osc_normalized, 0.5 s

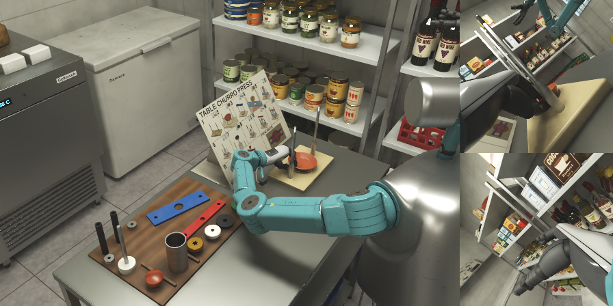R 499 -316 547, 86 50 3, 50 -86 -2, 96, tips 15 -12 123, 21 106 124, 4 106 125. L 593 114 42, 6 -64 -76, -10 76 -65, 0, tips 15 -39 124, 24 -54 125, 6 -56 125. Base. Camera -437 817 991, 74 -33 -59, -41 -91 0

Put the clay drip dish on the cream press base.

[0.000, 0.000, 0.000, 0.000, 0.000, 0.000, -1.00, 0.000, 0.000, 0.000, 0.000, 0.000, 0.000, 0.000, 0.000, 0.000, -0.005, 0.028, 0.049, 0.000, 0.000, 0.000, 0.88, -0.014, 0.113, 0.037, 0.015, -0.078, 0.025, 0.004, -0.074, 0.031, 0.000, 0.000, 0.000]
